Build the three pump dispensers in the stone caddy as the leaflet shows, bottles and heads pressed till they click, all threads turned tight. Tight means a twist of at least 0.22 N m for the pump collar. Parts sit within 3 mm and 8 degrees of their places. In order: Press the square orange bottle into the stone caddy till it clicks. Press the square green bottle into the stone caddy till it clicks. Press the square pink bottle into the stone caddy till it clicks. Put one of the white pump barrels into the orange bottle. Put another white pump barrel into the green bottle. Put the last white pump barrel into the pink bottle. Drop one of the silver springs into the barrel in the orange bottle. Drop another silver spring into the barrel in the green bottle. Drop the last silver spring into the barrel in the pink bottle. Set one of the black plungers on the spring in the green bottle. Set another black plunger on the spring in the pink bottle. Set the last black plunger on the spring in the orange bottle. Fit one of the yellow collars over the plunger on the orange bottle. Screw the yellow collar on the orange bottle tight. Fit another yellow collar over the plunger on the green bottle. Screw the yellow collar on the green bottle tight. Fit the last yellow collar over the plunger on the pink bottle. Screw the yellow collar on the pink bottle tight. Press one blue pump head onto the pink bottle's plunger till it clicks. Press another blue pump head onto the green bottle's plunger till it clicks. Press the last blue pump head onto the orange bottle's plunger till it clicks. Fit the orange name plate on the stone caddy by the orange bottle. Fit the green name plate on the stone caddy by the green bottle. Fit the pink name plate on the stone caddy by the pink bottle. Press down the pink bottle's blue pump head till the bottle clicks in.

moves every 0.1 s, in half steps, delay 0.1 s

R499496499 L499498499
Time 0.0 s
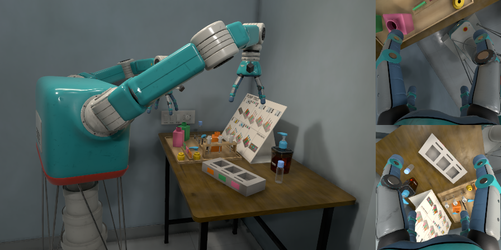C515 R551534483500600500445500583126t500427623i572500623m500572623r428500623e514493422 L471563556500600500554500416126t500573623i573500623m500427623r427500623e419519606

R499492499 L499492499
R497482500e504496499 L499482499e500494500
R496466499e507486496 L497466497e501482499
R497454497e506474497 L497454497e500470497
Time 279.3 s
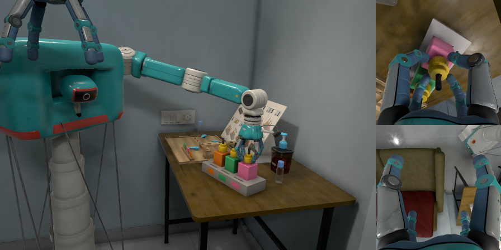C515 R451501354500600500553500585126t500427623i572500623m500572623r428500623e382469359 L556588477501600500551500414044t500529623i528500623m500471623r472500623e506524528

L497498500500392500500
L497498500501392501500
L500496500500392500500
L500496500500392500500
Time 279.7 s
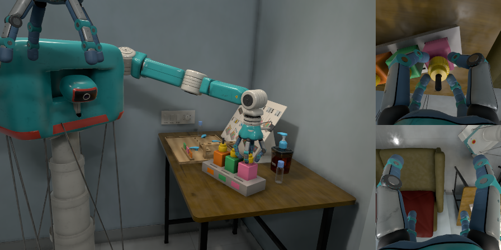C515 R451501354500600500553500585126t500427623i572500623m500572623r428500623e382469359 L556589476500600500597500478044t500529623i528500623m500471623r472500623e505526528

L499496501500390500500
L499496501500392500500
L499498501501394501500
L499498501501392501500
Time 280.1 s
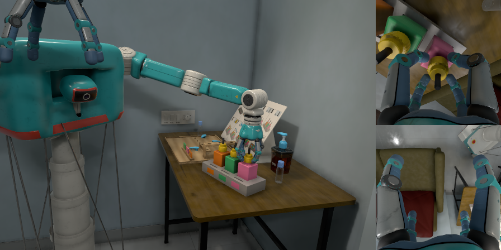C515 R451501354500600500553500585126t500427623i572500623m500572623r428500623e382469359 L556588476500600500582500557044t500529623i528500623m500471623r472500623e505527527

L497496500500400500500
L497498500500438500500
L499498501500478500500
hold
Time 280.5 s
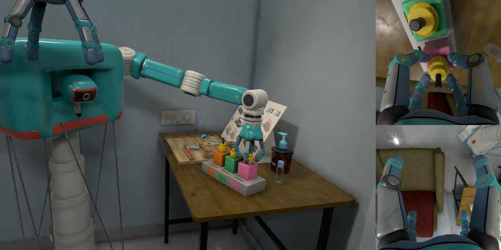C515 R451501354500600500553500585126t500427623i572500623m500572623r428500623e382469359 L556589476500600500538500593044t500529623i528500623m500471623r472500623e504527527

L499496501
L499496501500500500500t500495500i496500500m500504500r504500500
Lm500505500
Lt500495500i496500500m500505500r504500500
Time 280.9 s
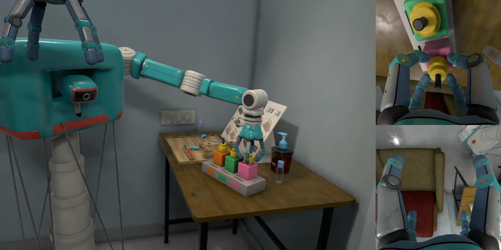C515 R451501354500600500553500585126t500427623i572500623m500572623r428500623e382469359 L556588476500600500537500593038t500525623i526500623m500474623r474500623e504527527

Lt500495500i496500500m500505500r504500500
Lt500495500i496500500m500505500r504500500
Li496500500m500505500r504500500
Lt500500499i495500500m500501499r505500500
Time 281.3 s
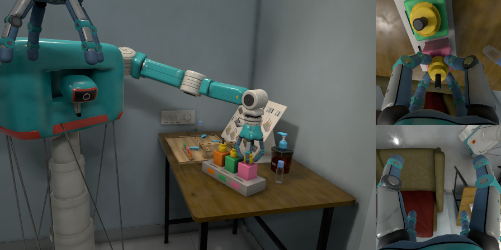C515 R451501354500600500553500585126t500427623i572500623m500572623r428500623e382469359 L556588476500600500537500593031t500522624i522500624m500478623r478500624e504527527

Lt500493497i493500497m500509496r507500497
L499498501t500482492i478500489m500523488r521500489
Lt500473485i467500478m500534478r533500478
L499498501t500472482i464500474m500536474r535500475
L497504500500504500500m500536474
L497512500500514500500t500473483i465500475
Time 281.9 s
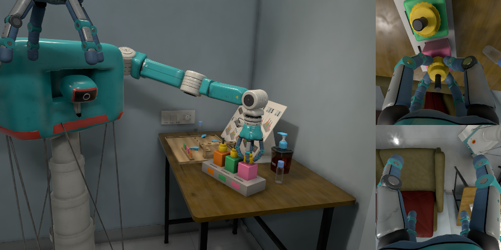C515 R451501354500600500553500585126t500427623i572500623m500572623r428500623e382469359 L556589477500600500538500593026t500519623i520500622m500480622r480500622e504527527

L497512500500550500500
L497512500500586500500
L497512500500604500500
L496512501500608500500
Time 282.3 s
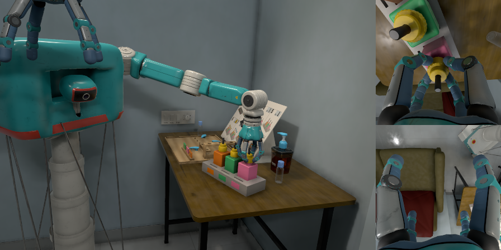C515 R451501354500600500553500585126t500427623i572500623m500572623r428500623e382469359 L556589476501600500575499567026t500519623i520500622m500480622r480500622e505527527

L497512503500608500500
L497512503500608500500
L497512503500610500500
L497512503501608501500
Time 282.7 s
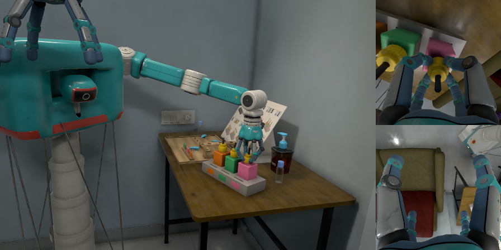C515 R451501354500600500553500585126t500427623i572500623m500572623r428500623e382469359 L556589476501600500600499491026t500519623i520500622m500480622r480500622e505526528

L497512503501608501500
L497512503500610500500
L497512503500610500500
L499512504501608501500
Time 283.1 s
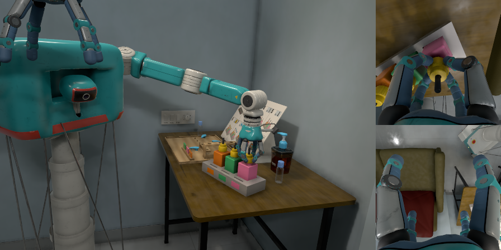C515 R451501354500600500553500585126t500427623i572500623m500572623r428500623e382469359 L556589476501600500561499421026t500519623i520500622m500480622r480500622e505525528

L499512504501608501500
L499512504500608500500
L499512504500608500500
L499512504501610501500
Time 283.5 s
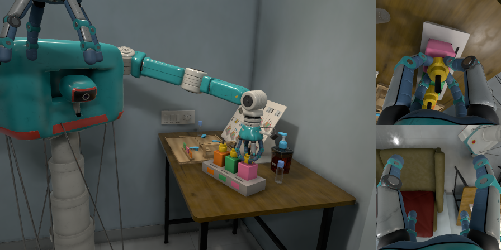C515 R451501354500600500553500585126t500427623i572500623m500572623r428500623e382469359 L556589476501600499485499401026t500519623i520500622m500480622r480500622e506524528

L500512503501610501500
L500512503500610500500
L500512503500608500500
L500512503500604500500
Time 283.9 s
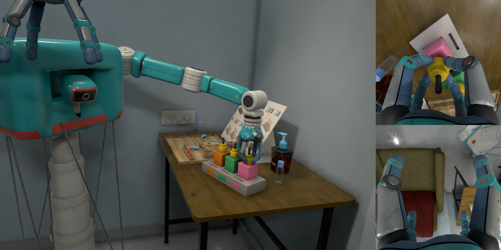C515 R450501354500600500553500585126t500427623i572500623m500572623r428500623e382469359 L556590476500600499418500443026t500519623i520500622m500480622r480500622e506523527

L500512503500592500500
L500512503500574500500i466500476m500535476
L500510503500558500500
L500510503500546500500
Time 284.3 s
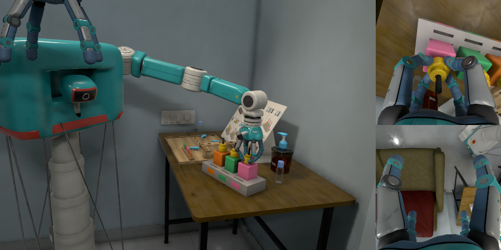C515 R450501354500600500553500585126t500427623i572500623m500572623r428500623e382469359 L556590477500600499400500503026t500520623i520500622m500480622r480500622e506523527

L500512503503536500500
L500512503503528500500
L500512503500518500500
hold
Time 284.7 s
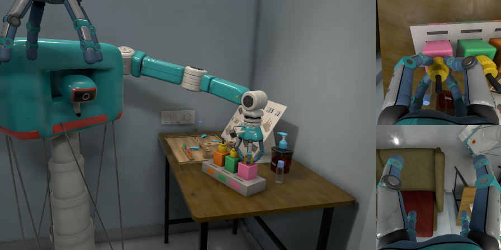C515 R450501354500600500553500585126t500427623i572500623m500572623r428500623e382469359 L556590477500600500403500526026t500520623i520500622m500480622r480500622e506523527

hold
hold
L499506501t500479488i472500483m500528483r527500483
L499500501t500492497i489500496m500511496r510500496
L500498503t500501500i501500500m500499500r499500500
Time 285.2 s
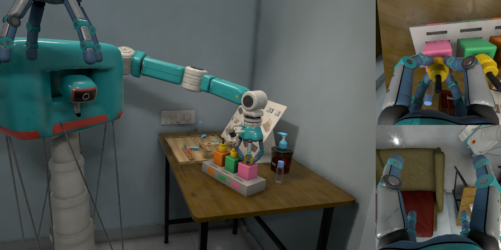C515 R451501354500600500553500585126t500427623i572500623m500572623r428500623e382469359 L556590477500600500403500526027t500520623i520500622m500480622r480500622e506522528

L499494501t500502500i502500500m500498500r499500500e500506500
L499476501t500503500i502500500m500497500r498500500
L499452501t500503500i503500500m500497500r497500500
L497424503500496500500t500507500i507500500m500494500r493500500
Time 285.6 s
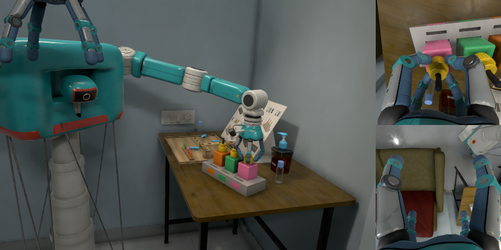C515 R451501354500600500553500585126t500427623i572500623m500572623r428500623e382469359 L556586477500600500404500528033t500524623i523500623m500477623r477500623e506521529

L493410510500490500500i506500500
L479426538500484500500
L465454570500478500500
L457484589501476501500m500499500
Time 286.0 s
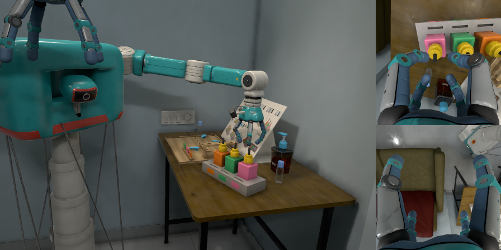C515 R451501354500600500553500585126t500427623i572500623m500572623r428500623e382469359 L553571482500600500402500518045t500530623i529500623m500471623r471500623e508514543

L453500594501476501500
L451510592500476500500
L453512594500476500500
L451512595500474500500
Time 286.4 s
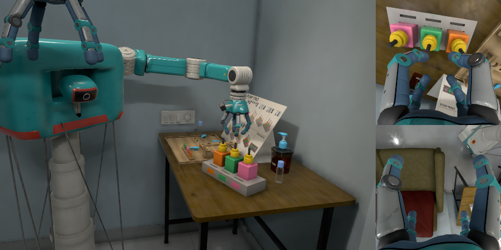C515 R451501354500600500553500585126t500427623i572500623m500572623r428500623e382469359 L543571503501600500400501499046t500530623i529500623m500471623r470500623e504513568

L451510592499474501500
L454510592500476503500
L454510592501476501500
L453512594500476500500
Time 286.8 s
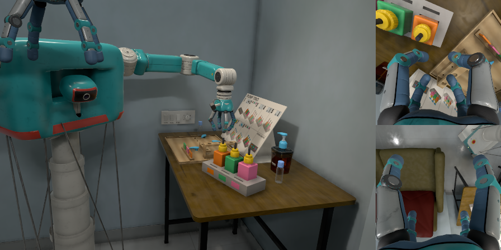C515 R451501354500600500553500585126t500427623i572500623m500572623r428500623e382469359 L533574524500600500402500480046t500530623i529500623m500471623r470500623e495507587

L453512594500476500500
L454510592500474500500
L454510592500474500500
L454512592500476500500
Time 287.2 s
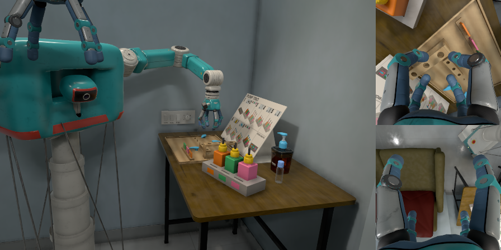C515 R451501354500600500553500585126t500427623i572500623m500572623r428500623e382469359 L523577544500600500408500461046t500530623i529500623m500471623r470500623e481496601

L456516591500476500500
L458532585500474500500
L465552575500474500500
L481572545501476501500
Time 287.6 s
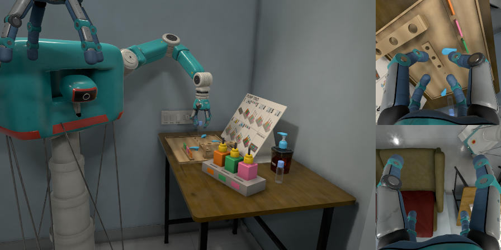C515 R451501354500600500553500585126t500427623i572500623m500572623r428500623e382469359 L514583564500600500417500444046t500530623i529500623m500471623r470500623e472486605

L494580517501480501500
L500568503500486500500
L500546500501492499500
L497520500
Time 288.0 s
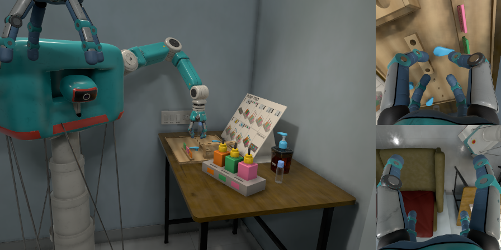C515 R451501354500600500553500585126t500427623i572500623m500572623r428500623e382469359 L512599567500600500425500434046t500530623i529500623m500471623r470500623e476495605

L497504500
hold
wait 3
L501498499
hold
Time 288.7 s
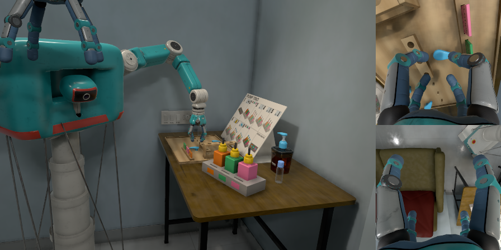C515 R451501354500600500553500585126t500427623i572500623m500572623r428500623e382469359 L512601567500600500425500433046t500530623i529500623m500471623r470500623e476496605

hold
hold
Lt500494500i496500500m500504500r504500500
hold
Lt500494499i496500500m500504500r504500500
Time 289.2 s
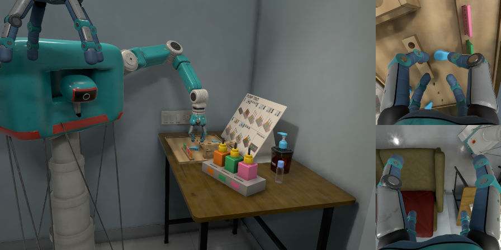C515 R451501354500600500553500585126t500427623i572500623m500572623r428500623e382469359 L512601567500600500425500433039t500526623i527500623m500473623r473500623e476496605

Lt500497499i496500500m500504500r504500500
Lt500496499i495500499m500505499r504500499
Lt500500501i498500500m500502500r502500500
Lt500498500i497500499m500504499r503500499
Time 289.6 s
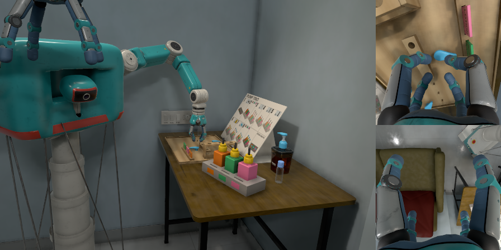C515 R451501354500600500553500585126t500427623i572500623m500572623r428500623e382469359 L512601567500600500425500433030t500522623i522500622m500478622r477500622e476496605

Lt500501501i500500501m500499501r500500501
Lt500501500
Li501500501
hold
L497504500
L497518500
L496532501500498500500
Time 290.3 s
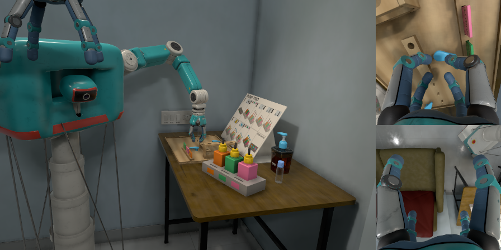C515 R451501354500600500553500585126t500427623i572500623m500572623r428500623e382469359 L512603567500600500425500433033t500523623i523500623m500477623r477500623e477498605

L497540500
L497536500
L499526501
L499516501
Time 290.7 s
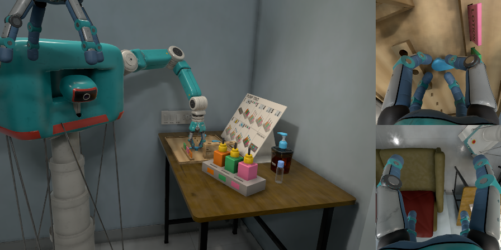C515 R451501354500600500553500585126t500427623i572500623m500572623r428500623e382469359 L511611567500600500426500433033t500523623i523500623m500477623r477500623e479504605

hold
hold
hold
Lt500495500i495500500m500506500r505500500
hold
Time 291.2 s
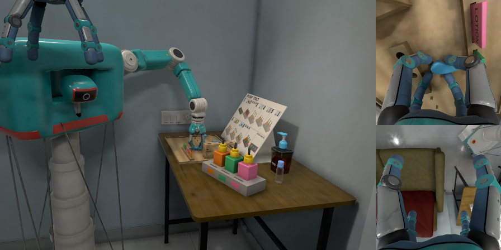C515 R451501354500600500553500585126t500427623i572500623m500572623r428500623e382469359 L511612567500600500426500433031t500522623i522500623m500478624r477500623e479505605

Lt500495500i494500500m500506500r506500500
Lt500501500i494500500m500506500r501500500
Lt500499499i498500499m500502499r502500499
Lt500495498i495500497m500505497r507500497
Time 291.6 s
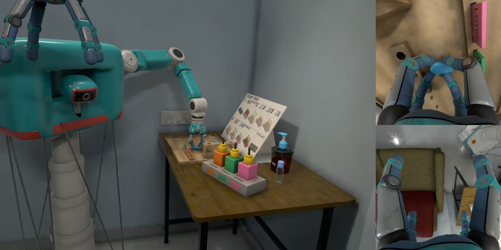C515 R451501354500600500553500585126t500427623i572500623m500572623r428500623e382469359 L511611567500600500426500433025t500521623i518500624m500482624r479500624e479505605

Li496500497
Li496500498
Lt500496499r506500498
hold
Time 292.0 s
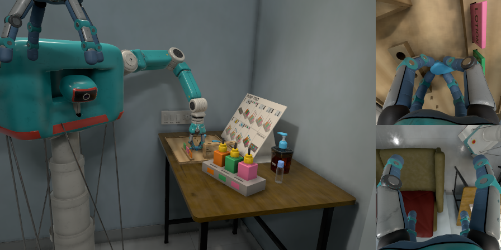C515 R451501354500600500553500585126t500427623i572500623m500572623r428500623e382469359 L511612567500600500426500433024t500519623i518500623m500482623r480500624e479505605

hold
Lt500493497i492500497m500509497r511500496
Lt500489495i487500494m500514494r516500493
Lt500488494i485500493m500515493r517500492
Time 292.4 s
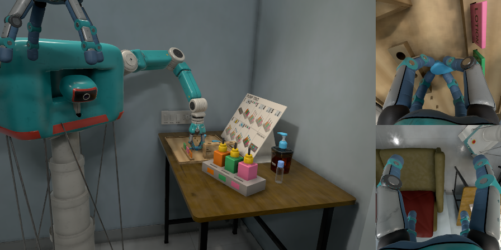C515 R451501354500600500553500585126t500427623i572500623m500572623r428500623e382469359 L511612567500600500426500433022t500519623i517500623m500483623r480500624e479505605

hold
Li487501494
Li487501494r517501492
L500494500
L500478500500494500500
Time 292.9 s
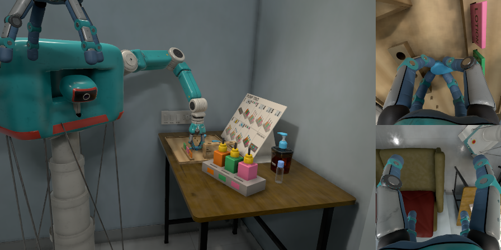C515 R451501354500600500553500585126t500427623i572500623m500572623r428500623e382469359 L511611567500600500426500433022t500519623i516500623m500483623r480500623e479504605

L499456501499484499500
L497432500499466499500
L500412497500446500500
L504408487499436501500
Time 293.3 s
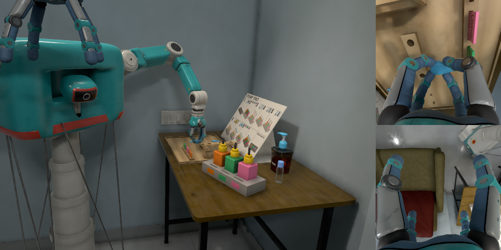C515 R451501354500600500553500585126t500427623i572500623m500572623r428500623e382469359 L512598567500600500445500416022t500519623i516500623m500483623r480500623e475494606

L512410470499432501500
L524428447500432500500
L535448428500432500500
L542462415500430500500
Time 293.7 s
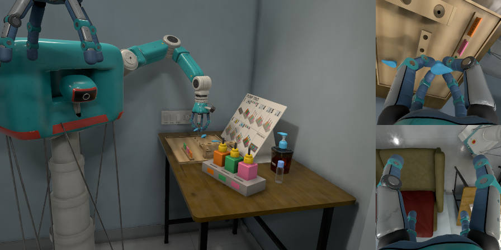C515 R451501354500600500553500585126t500427623i572500623m500572623r428500623e382469359 L517582556500600500494500400022t500519623i516500623m500483623r480500623e476492604

L543470413500430500500t500488494i486501493m499515492r518501491
L545470412500430500500i486501493m499515492r518501491e558550456
L543470413500430500500t500489495i487501494m499514493r517501492
L542470412500430500500i487501494m498514494r517501492
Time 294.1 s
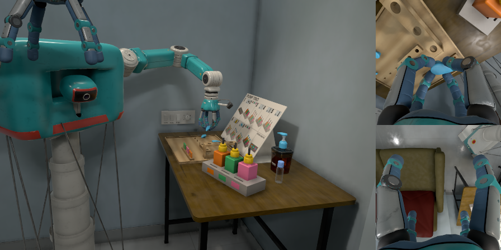C515 R451501354500600500553500585126t500427623i572500623m500572623r428500623e382469359 L527576536500600500546500411022t500519623i516500623m500483623r481500623e489503595

L542472412500430500500t500488494i486501493m498515493r518501491
L543470413499432499500t500486493i484501492m498517491r520501489
L543470413499430499500t500489495i487502494m498514493r517502492
L543470413501430499500i487502494m498514493r517502492
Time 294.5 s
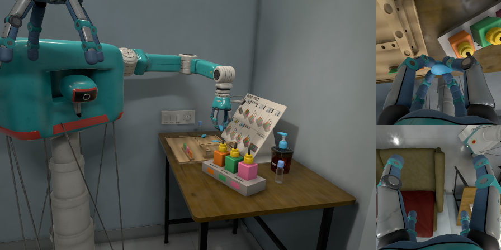C515 R451501354500600500553500585126t500427623i572500623m500572623r428500623e382469359 L537570517500600500585500447022t500519623i516500623m500483623r481500623e500510579

L543470413500430500500i487502494m498514494r517502492
L543470413500430500500i487502494m498514494r517502492
L543470413500430500500i487502494m498514494r517502492
L542470412501432499500i487502494m498514493r517502492
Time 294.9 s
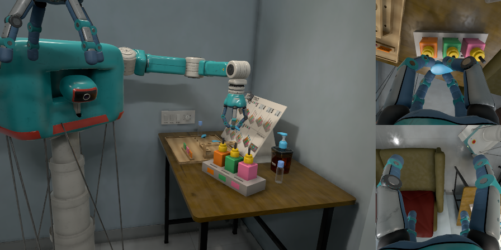C515 R451501354500600500553500585126t500427623i572500623m500572623r428500623e382469359 L547564497499600500600501498022t500519623i517500623m500483623r481500623e507512558

L540474413500432497500i487502494m498514493r517502492
L539490420499434499500t500488494i486502493m498515492r518502491
L536508432500442500500i487502494m498514493r517502492
L522522457500462500500i486502493m498515492r518502491
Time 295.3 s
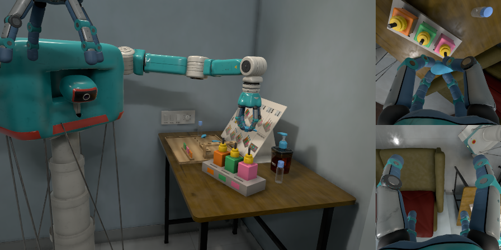C515 R451501354500600500553500585126t500427623i572500623m500572623r428500623e382469359 L556562479499600500589501545022t500519623i517500623m500484623r481500623e508511534

L508528483500480497500i487502494m498513493r517502491
L501518499500492497500i488502494m498513493r517502491
L500504503i488502494m498513493r517502491
Li488502494m498513494r517502492
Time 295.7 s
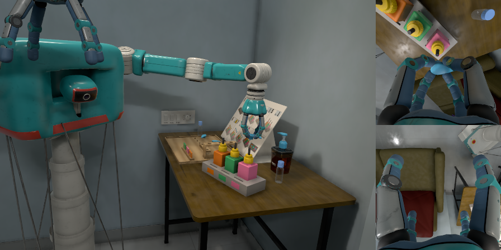C515 R451501354500600500553500585126t500427623i572500623m500572623r428500623e382469359 L557566477500600500585500553022t500519623i517500623m500483623r481500623e508513530

Li488502494m498513494r517502492
Li488502494m498513494r517502492
Li488502494m498513493r517502491
L497496503i488502494m498513493r517502491
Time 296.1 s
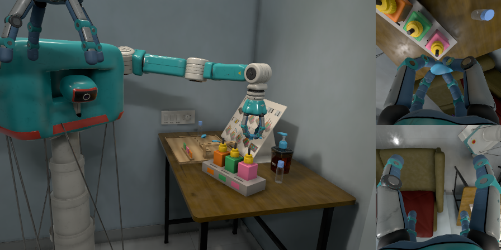C515 R451501354500600500553500585126t500427623i572500623m500572623r428500623e382469359 L557567477500600500585499553022t500519623i517500623m500483623r481500623e508513530

Li488502495m498513494r517502492
L497498503i488502494m498513494r517502492
Li488502494m498513494r517502491
Li488502494m498513494r517502492
